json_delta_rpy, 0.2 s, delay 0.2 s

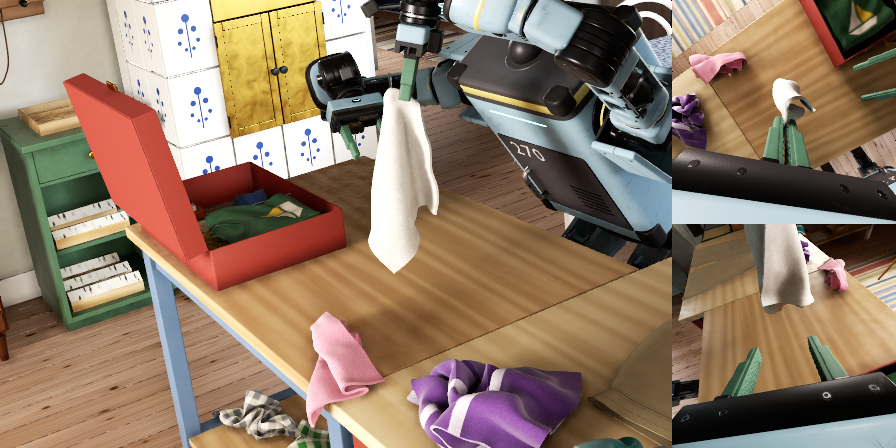R 469 -92 203, 17 80 -58, 98 -20 2, 62. L 501 93 354, 24 -9 -97, -69 -71 -11, 5. Base. Camera 1390 1459 791, -43 -82 -38, -86 51 -11

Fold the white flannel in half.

{"right": {"position": {"x": 0.3, "y": 11.8, "z": -0.6}, "rotation": {"roll": 2.2, "pitch": -0.3, "yaw": -1.3}}, "left": {"position": {"x": 1.4, "y": 1.1, "z": 0.5}, "rotation": {"roll": 0.0, "pitch": 0.0, "yaw": 5.6}, "grip": 0.00}}
